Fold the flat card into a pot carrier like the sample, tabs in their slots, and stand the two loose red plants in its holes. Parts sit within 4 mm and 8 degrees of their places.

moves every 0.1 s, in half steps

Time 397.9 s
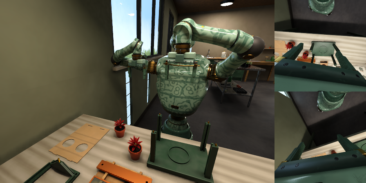C520 R503553463500600499585499448110e459526515 L554542391500600500585500448110e623503386

hold
R502494502 L502494502
R502484502e503482507 L502484502e506470513
R502470502e506464511 L502470502e508448522
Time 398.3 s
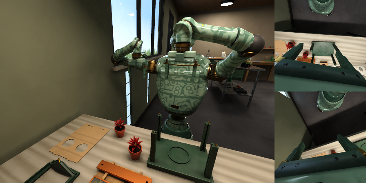C520 R502551463500600499585499448110e460525515 L554540391501600500585500448110e624501387

R503458505e510450514 L503454505498500502500e507438526
R504450503e510448510 L503448505e504442523
R500448500e509448508 L500446500e501452516
R500450500e508448510 L500450498e500456512
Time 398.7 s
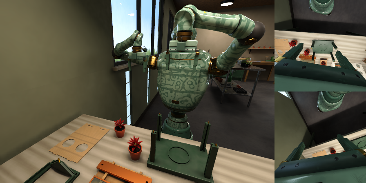C520 R503540464500600499585499448110e462514517 L554529391500600499585500448110e625489392

R500452500498500502500e508448510 L500454500e500458510
R502454502e508450510 L502456502e501452515
R502458502500500500500e506452509 L502458502e501452515
R500456500e507452507 L500454500e500456512
